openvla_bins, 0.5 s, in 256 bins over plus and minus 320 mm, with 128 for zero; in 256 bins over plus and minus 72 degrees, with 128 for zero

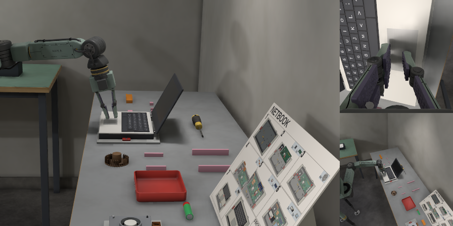R -215 -1 1886, 21 93 29, -97 23 -3, 18. Base. Camera 592, 4 -96 -28

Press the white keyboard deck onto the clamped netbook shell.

143 130 130 125 122 150 39 128 128 128
